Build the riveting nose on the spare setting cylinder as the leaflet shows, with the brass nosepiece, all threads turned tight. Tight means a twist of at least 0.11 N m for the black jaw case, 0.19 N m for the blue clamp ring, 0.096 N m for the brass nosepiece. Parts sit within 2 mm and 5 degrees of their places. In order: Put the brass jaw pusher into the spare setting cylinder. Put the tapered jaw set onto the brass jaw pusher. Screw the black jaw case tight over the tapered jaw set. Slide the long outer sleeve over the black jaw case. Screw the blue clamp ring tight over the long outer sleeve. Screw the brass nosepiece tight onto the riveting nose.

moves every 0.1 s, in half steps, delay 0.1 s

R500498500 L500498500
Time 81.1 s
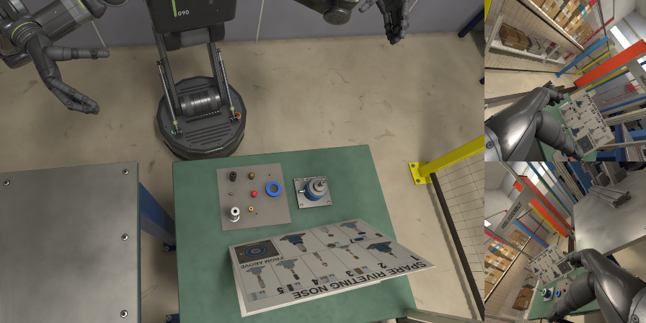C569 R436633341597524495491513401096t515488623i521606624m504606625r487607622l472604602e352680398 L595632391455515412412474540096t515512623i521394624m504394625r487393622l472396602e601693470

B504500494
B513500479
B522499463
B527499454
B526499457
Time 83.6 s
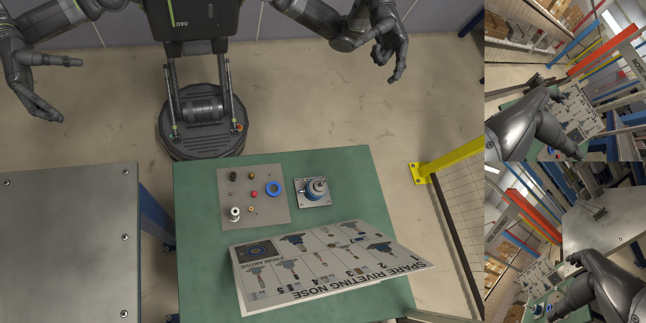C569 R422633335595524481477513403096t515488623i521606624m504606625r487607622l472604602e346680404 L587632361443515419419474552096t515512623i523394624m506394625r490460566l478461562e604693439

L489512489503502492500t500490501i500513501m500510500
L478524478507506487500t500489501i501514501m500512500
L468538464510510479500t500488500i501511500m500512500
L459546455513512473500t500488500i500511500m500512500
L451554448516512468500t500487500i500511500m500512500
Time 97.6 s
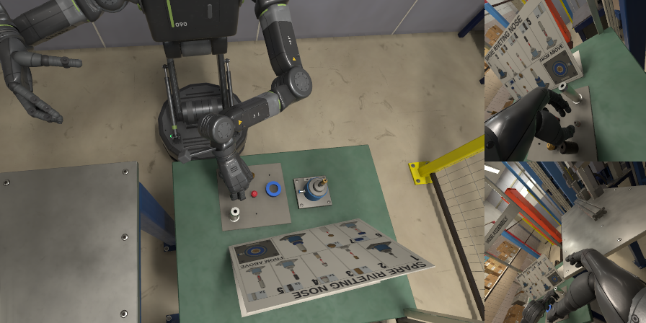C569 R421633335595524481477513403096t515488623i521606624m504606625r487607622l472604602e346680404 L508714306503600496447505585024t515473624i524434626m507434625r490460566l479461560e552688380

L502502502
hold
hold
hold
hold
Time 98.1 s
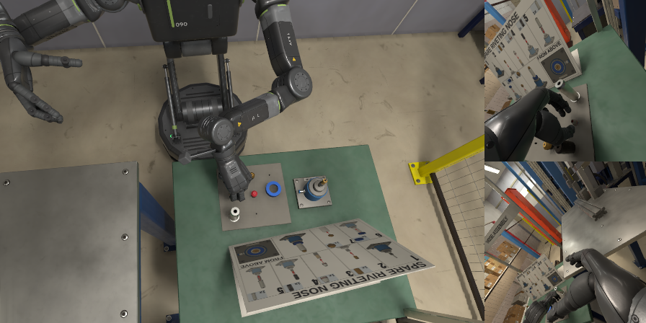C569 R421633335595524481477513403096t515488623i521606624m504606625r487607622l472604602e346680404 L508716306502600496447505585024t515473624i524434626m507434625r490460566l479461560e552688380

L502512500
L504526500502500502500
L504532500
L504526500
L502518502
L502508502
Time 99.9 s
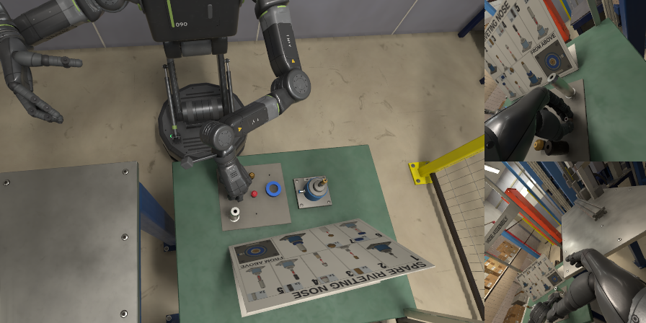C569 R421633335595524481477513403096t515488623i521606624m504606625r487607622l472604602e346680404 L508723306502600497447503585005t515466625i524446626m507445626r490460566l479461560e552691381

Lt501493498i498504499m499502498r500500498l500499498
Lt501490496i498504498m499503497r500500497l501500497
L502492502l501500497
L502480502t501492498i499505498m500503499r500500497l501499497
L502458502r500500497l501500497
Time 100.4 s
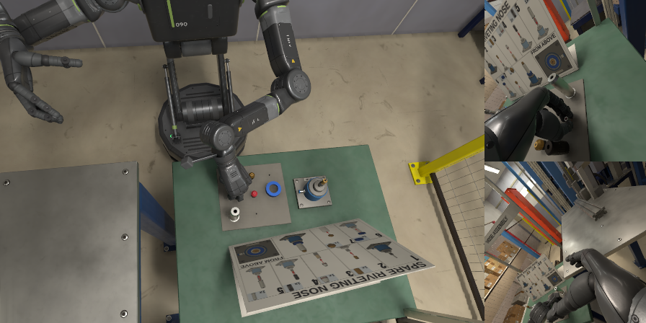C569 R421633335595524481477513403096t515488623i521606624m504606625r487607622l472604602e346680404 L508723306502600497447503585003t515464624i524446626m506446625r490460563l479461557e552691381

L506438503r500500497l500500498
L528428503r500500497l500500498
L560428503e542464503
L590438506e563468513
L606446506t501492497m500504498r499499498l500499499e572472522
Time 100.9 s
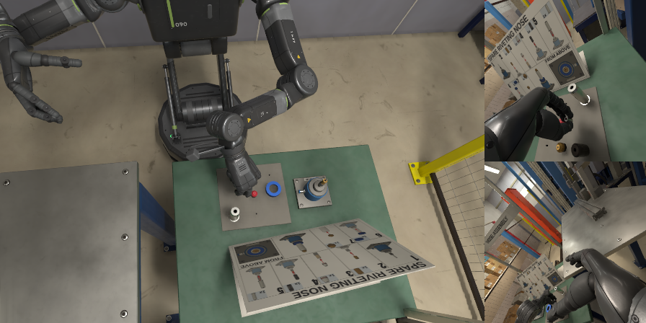C569 R421633335595524481477513403096t515488623i521606624m504606625r487607622l472604602e346680404 L515708306502600497447504585003t515464624i524447626m506446625r491460559l479460554e556685380

L610454506
L608454506t501491497i499506498l500499499
L608454506r500499498l500499499
L610454506l500499499
L612454506
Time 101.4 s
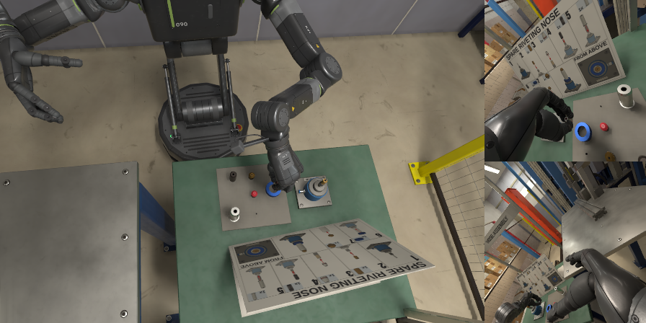C569 R421633335595524481477513403096t515488623i521606624m504606625r487607622l472604602e346680404 L542697307501600497447503585002t515464624i525448626m506446625r490458557l478459552e573680387

L610454508
L606456508r500499499l500500499e547472531
L596460506498500498500
L580470505
L560486505
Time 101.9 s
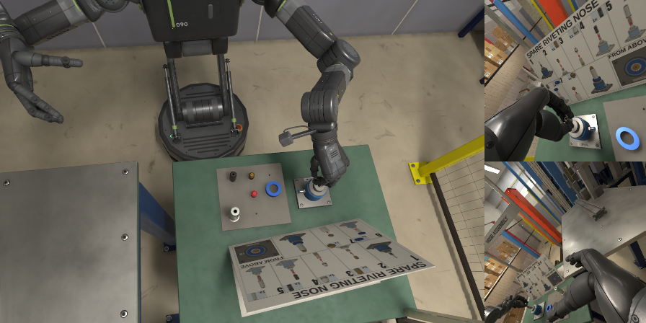C569 R422633335595524481477513403096t515488623i521606624m504606625r487607622l472604602e346680404 L567687308502600496448504585002t515464624i525448626m506446625r490457556l478458551e585674395

L538498502
L520504502
hold
hold
hold
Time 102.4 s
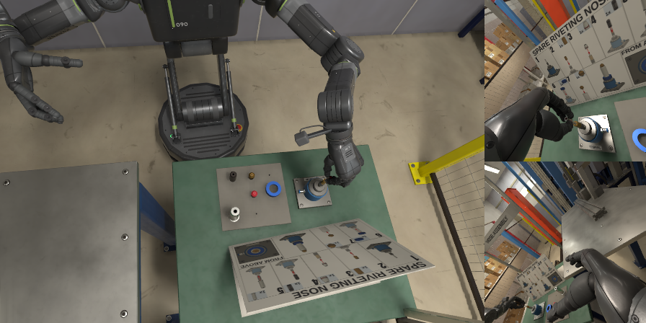C569 R422633335595524481477513403096t515488623i521606624m504606625r487607622l472604602e346680404 L574687309502600496448504585002t515464624i525448626m506446625r490457556l478458551e587673397

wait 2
L500500504
L500502504
L500504504
L502506504
L502506504
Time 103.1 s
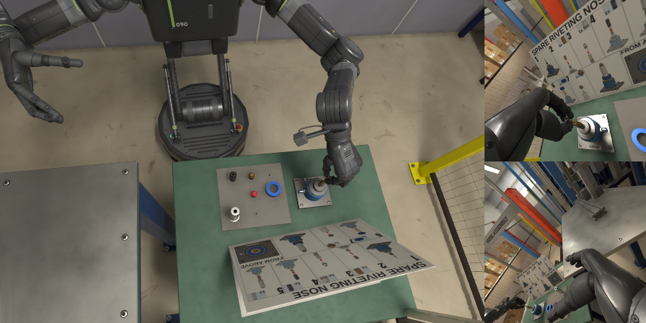C569 R422633335595524481477513403096t515488623i521606624m504606625r487607622l472604602e346680404 L574688309502600496448504585002t515464624i525448626m506446625r490457556l478458551e588674397

L502506502
L502506502
L502508502
L500510504
L500510504
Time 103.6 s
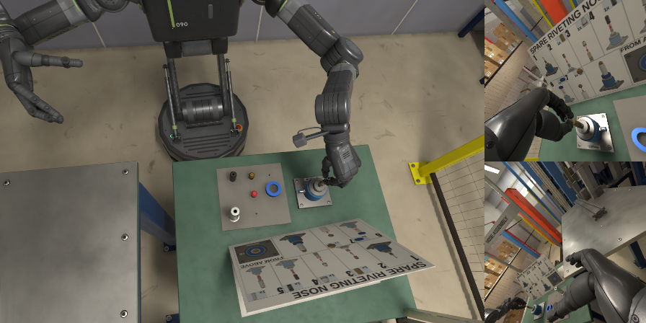C569 R422633335595524481477513403096t515488623i521606624m504606625r487607622l472604602e346680404 L574690309502600496448504585002t515464624i525448626m506446625r490457556l478458551e588675398

L502512502
L502508502
L502504502
hold
hold
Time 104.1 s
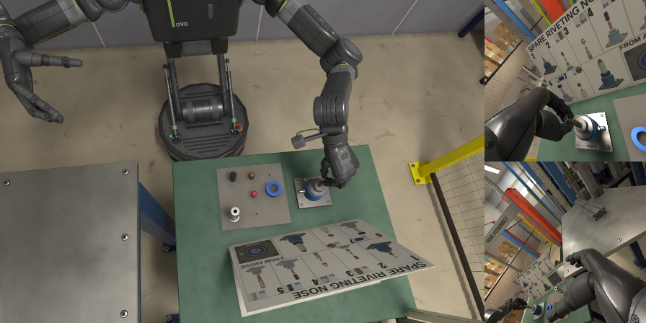C569 R421633335595524481477513403096t515488623i521606624m504606625r487607622l472604602e346680404 L574692309502600496448505585002t515464624i525448626m506446625r490457556l478458551e588676399

L500498502t501495499i499503499m500502499
L500496504t500499500i500501500m500501500
Lt500501500i500499500m500499500
L500494502t500501500i500499500m500498500
L500486502t500502500i500498500m500498500
L498476504t500503500i500497500m500497500
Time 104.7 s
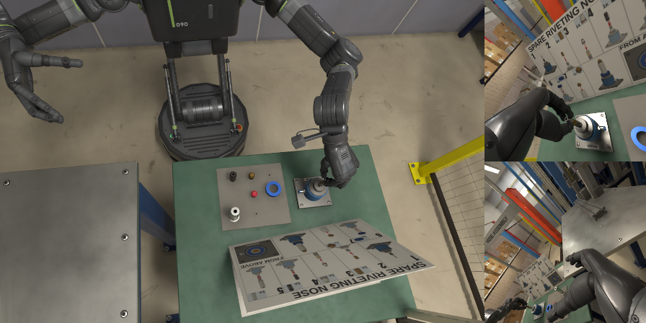C569 R422633335595524481477513403096t515488623i521606624m504606625r487607622l472604602e346680404 L574691309502600496447504585006t515466624i525446626m506444625r490457556l478458551e588676399

L489460505500502502500t500507500i500489500m500492500r500501502l501501502
L473452507500506500500t500512500i500484500m500487500r500501503l500501503
L443474510500510500500t500509500i499487500r500502507l501502506
L416506515500514500500t500504500r500501506e485504486
L400530517502518500500l500500503
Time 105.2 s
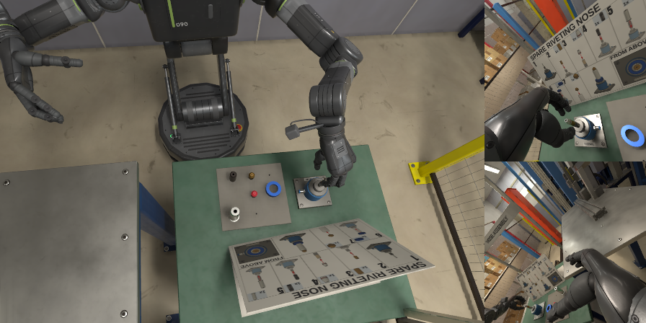C569 R422633335595524481477513403096t515488623i521606624m504606625r487607622l472604602e346680404 L566685310502600496451504587031t515477624i524431626m506431625r490459561l478460555e586673396

L398536517502520500500r500500502l500500502
L400538517500518502500r500500502
L400538517500518502500r500500502l501501502
L397538519500518502500r500500502
L397538519502520500500
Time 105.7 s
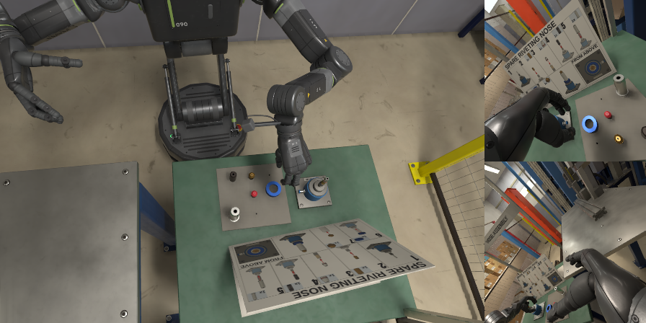C569 R421633335595524481477513403096t515488623i521606624m504606625r487607622l472604602e346680404 L540694314501600496466504594032t515477624i524430626m506430625r490460565l479461559e581679393

L397538519502518500500e462520480
L402538517500518500500e462518480
L408536516500516502500
L422532514500514502500
L447528510500510502500
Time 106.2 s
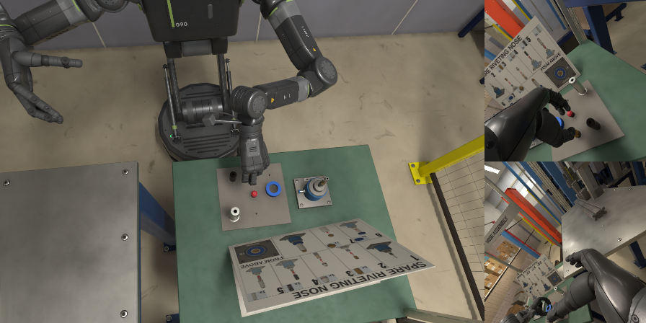C569 R421633335595524481477513403096t515488623i521606624m504606625r487607622l472604602e346680404 L516704318500600497480503598032t515477624i524430626m506430625r490460566l479461559e571685388

L467528508500508500500
L487520505
L496508504
L502502502
hold
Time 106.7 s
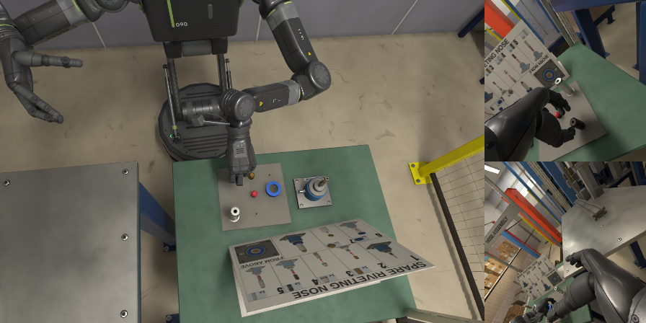C569 R421633335595524481477513403096t515488623i521606624m504606625r487607622l472604602e346680404 L510709318500600497485503599032t515477624i524430626m506430625r490460566l479461559e567688387

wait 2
L502508502
L502520502
L502532502
L504534500
L502528502
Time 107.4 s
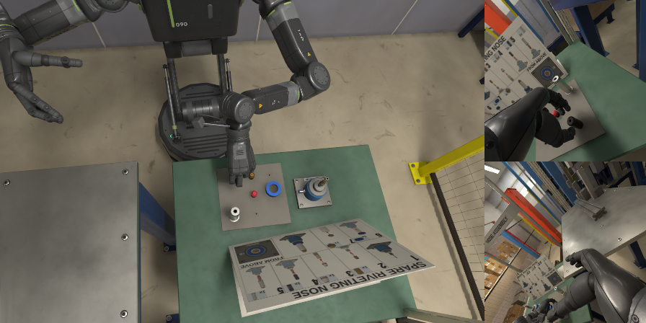C569 R421633335595524481477513403096t515488623i521606624m504606625r487607622l472604602e346680404 L510713318500600497485503599032t515477624i524430626m506430625r490460566l479461559e567690387

L502520502500498500500
L502508502
L502504502
hold
hold
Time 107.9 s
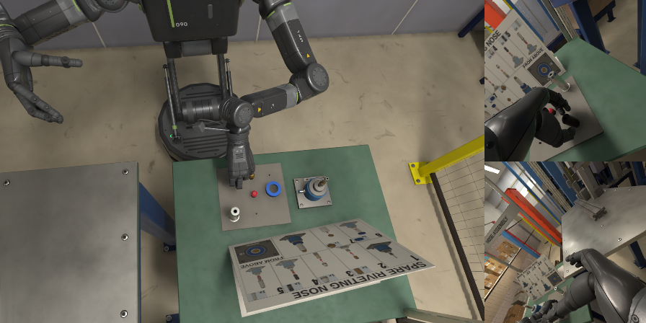C569 R421633335595524481477513403096t515488623i521606624m504606625r487607622l472604602e346680404 L510717318500600497484503599032t515477624i524430626m506430625r490460566l479461559e568693389

hold
Lt500495500i500507500m500505500
hold
Lt500495500i500507500m500505500
Lt500495500i500507500m500506500
Lt500496500i500507500m500505500
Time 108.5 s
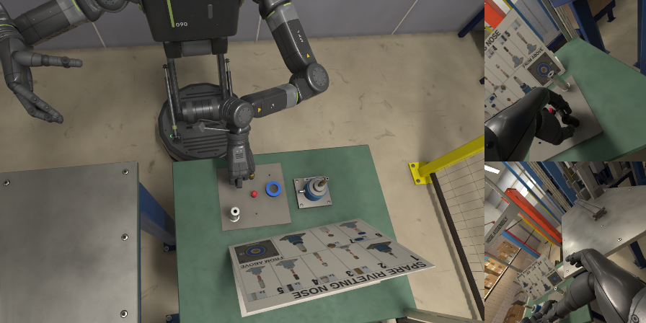C569 R421633335595524481477513403096t515488623i521606624m504606625r487607622l472604602e346680404 L510718318500600497484503599020t515471624i524437626m506435626r490460566l479461559e568693389

Lt500498500i500507499m500506500
Lt500501500i499502499m500506500
Lm500503500
Lt501492498i499505499m500501499
Lt501488497i499506499m500501498r500500497l500499498
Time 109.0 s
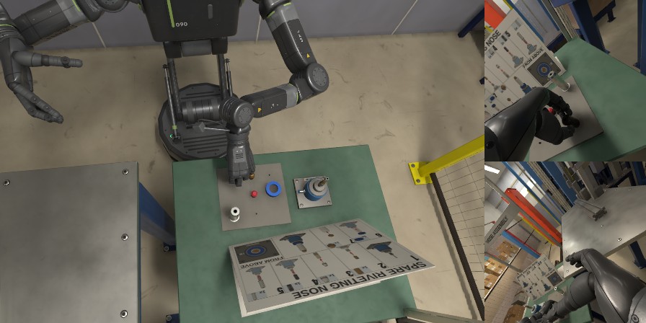C569 R421633335595524481477513403096t515488623i521606624m504606625r487607622l472604602e346680404 L510717318500600497484503599016t515472625i524441626m506442626r490460566l479461559e568693389

L500492502l501500497
L500480502i499506498m500503498r500500497l501500497
L506460501t502492498r500500497l500500498
L516440500r500500497l500500498e507466489
L539430496500496500500t502491498r500500497l500500498e519460494
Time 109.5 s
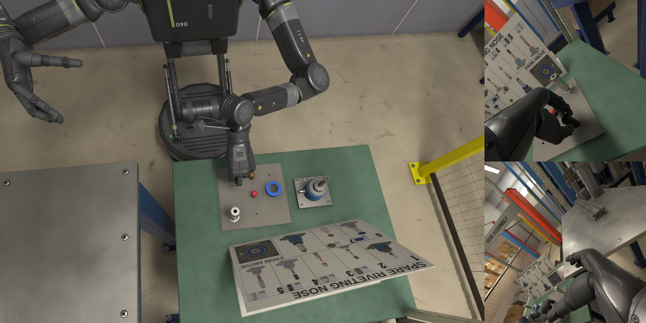C569 R421633335595524481477513403096t515488623i521606624m504606625r487607622l472604602e346680404 L510713318500600497484503599014t514470624i525442626m507440625r490460562l479461556e567691388

L567432491500490500500t502489498i498507498m499504499r500500497l501499498e530462503
L590440488500486500500t502488497m499505498l501499498e539466512
L602446487500484500500r500499498l500499498
L604450487500484500500
L606450487500484500500r499499498
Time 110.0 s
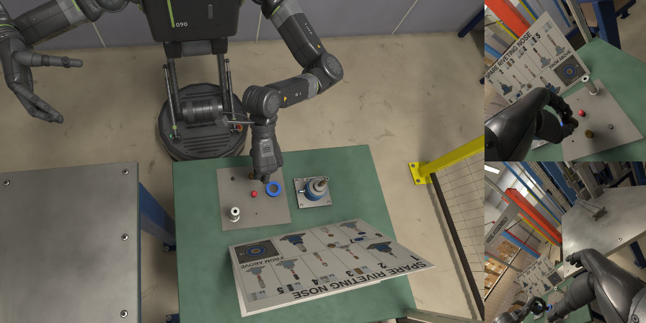C569 R422633335595524481477513403096t515488623i521606624m504606625r487607622l472604602e346680404 L529698315501600497474503597013t514469624i524442626m506441625r491459558l479460552e575682389

L606450485500484500500i498508497l500499499
L604448485500484500500
L604450487500484500500r500499499l500499499
L606448487498484500500
L600452489498486500500e523466515
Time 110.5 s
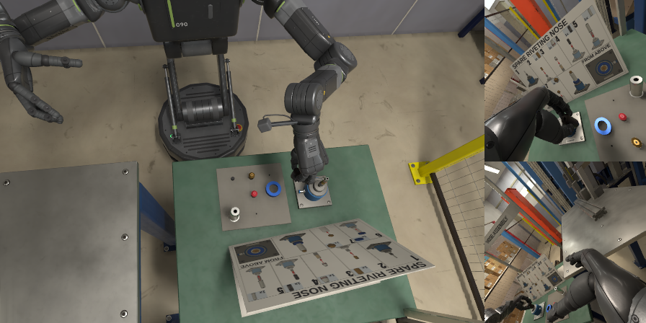C569 R421633335595524481477513403096t515488623i521606624m504606625r487607622l472604602e346680404 L554686312501600498461502592013t514469625i524442626m506441625r490458556l478458551e583676393

L592456488498488498500e519464510
L575468492500490498500
L555484494500492500500
L535494496500494500500
L516502500
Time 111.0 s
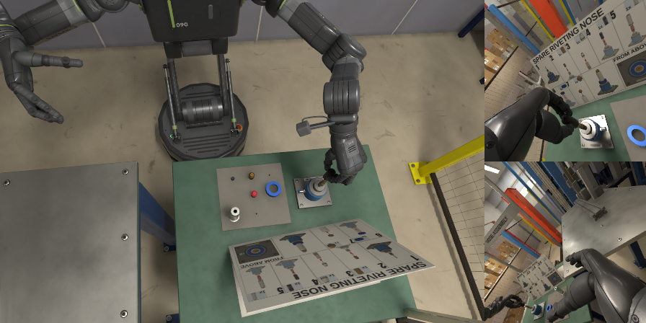C569 R422633335595524481477513403096t515488623i521606624m504606625r487607622l472604602e346680404 L573679309501600498453502588013t514469625i524442626m506441625r490458556l478458551e587669396

L506502503
hold
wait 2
L498500502
L496504502
L496506502
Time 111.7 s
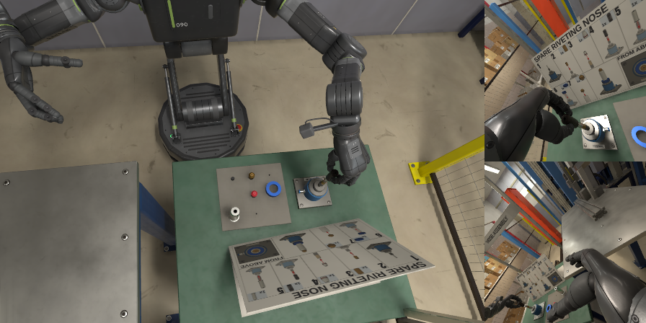C569 R422633335595524481477513403096t515488623i521606624m504606625r487607622l472604602e346680404 L574680309501600498453503588013t514469625i524442626m506441625r490458556l478458551e587669396

L498508502
L500506502
L502506504
L502506504
L502506502
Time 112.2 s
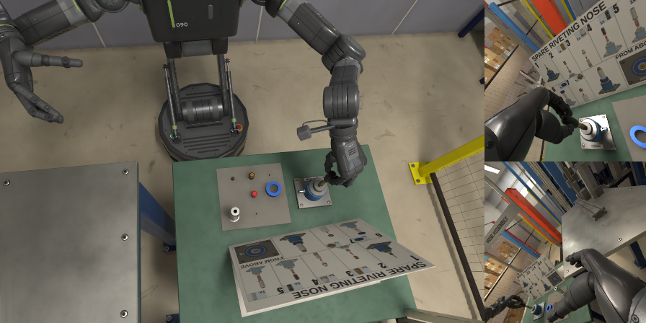C569 R422633335595524481477513403096t515488623i521606624m504606625r487607622l472604602e346680404 L573682308502600498453503588013t514469625i524442626m506441625r490458556l478458551e587670396

L502504502
hold
hold
Lm500504499r500499500
hold
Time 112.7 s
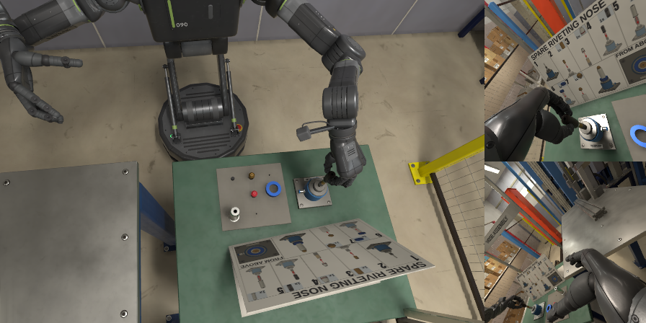C569 R422633335595524481477513403096t515488623i521606624m504606625r487607622l472604602e346680404 L574683309502600498453503588013t514469625i524442626m506441625r490458556l478458551e588671397

L502500502
L502506502
L502512502
L502524502
L504532502
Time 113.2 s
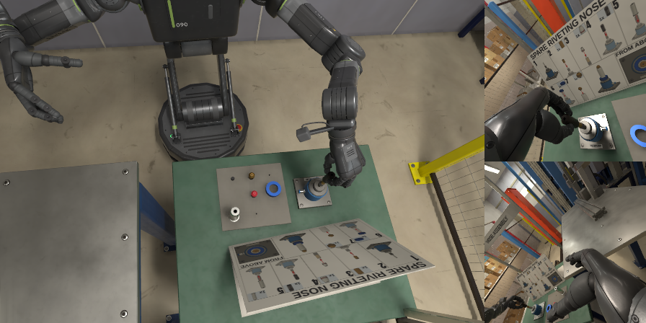C569 R422633335595524481477513403096t515488623i521606624m504606625r487607622l472604602e346680404 L574685309501600498453503588013t514469624i524442626m506441626r490457556l478458551e588672397

L504530502
L504522502
L502512502
L502506502500508502500
L502500502500546502500
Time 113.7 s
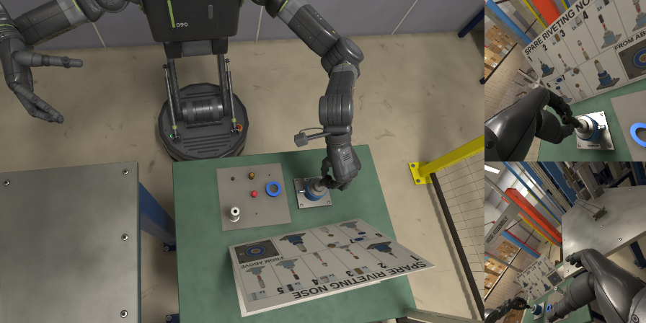C569 R422633335595524481477513403096t515488623i521606624m504606625r487607622l472604602e346680404 L574691309501600498453503588013t514470625i524442626m506441626r490457556l478458551e588676399

L504500502500588500500
L504500502500610500500
L504500502500614502500e509488509
L504500502498612502500
L504500502498610502500t499489497
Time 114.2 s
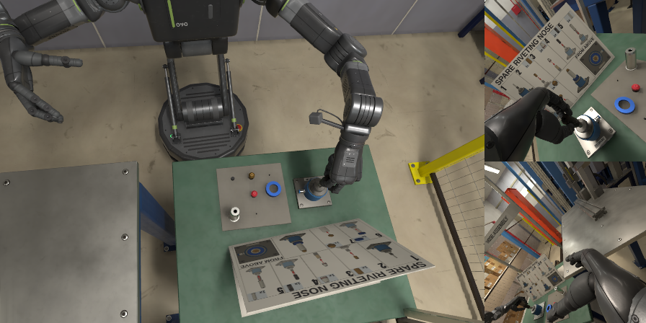C569 R422633335595524481477513403096t515488623i521606624m504606625r487607622l472604602e346680404 L574691309500600499518501598013t515469625i524441626m506441625r490457556l478458551e592675402

L502500502498584502500
L500500502498546502500
hold
L502498502
hold
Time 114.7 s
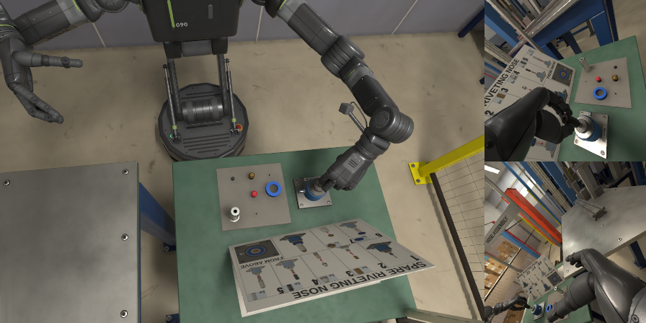C569 R421633335595524481477513403096t515488623i521606624m504606625r487607622l472604602e346680404 L574691309498600498568503573013t515469624i524441626m506441625r490457556l478458551e587671396

Lt499492498i499506498m500502499
Lt500498500i500502500m500501500
L502496502t500501500i500499500m500499500
L502496502500500502500t500501500i500499500m500499500
L510496501t500502500i499498500m500498500
L545496495500498500500t500502500i499498500m500497500
L563496493500496498500t500504500i499494499m500494500r500501502l500501501
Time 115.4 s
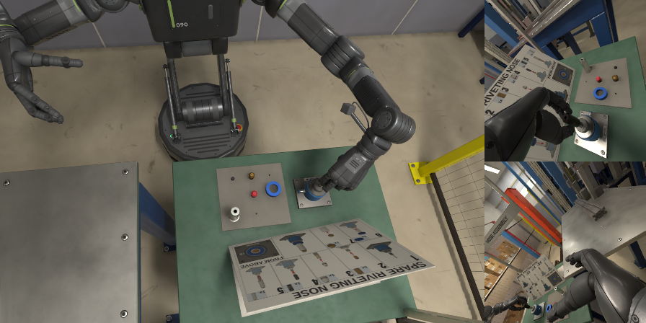C569 R422633335595524481477513403096t515488623i521606624m504606625r487607622l472604602e346680404 L575691308497600498568504573019t515472625i524437627m506439626r490457556l478458551e587671396

L522498502502494498500t500502500i499498498r500503503l500502504
L459498522502494498500t500500499i499500497r500502506l500501503
L438496554t500499500i500500499r500501504l501501505e541536549
L442498566502496498500t500499500i501504499r500500503
L448498516502494498500m501502499r500500502l500500503
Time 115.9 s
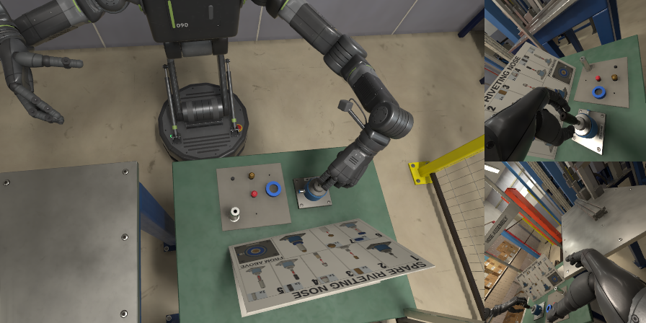C569 R422633334595524481477513404096t515488623i521606624m504606625r487607622l472604602e346680404 L573691313499600499565502576029t515473624i523432625m505428627r490460562l478460556e589672399

L456500457502494498500m501507498r500500502l500500502
L498500445502496500500i500500501m500501499r500500502l500500502
L544500465502496500500r500500502
L558498462500494500500r500500502
L551496453t493500500
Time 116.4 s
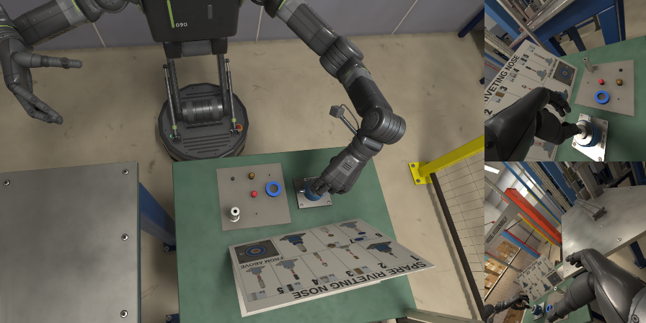C569 R421633335595524481477513404096t515488623i521606624m504606625r487607622l472604602e346680404 L572691307499600501562499579026t524474625i524433626m506434625r490460565l478460559e586671395

L558498488496496500500
L554500536498496500500t496496499
L512498552498494498500t500499499
L451496543500494500500t501500500
L430498551500496500500e533530544
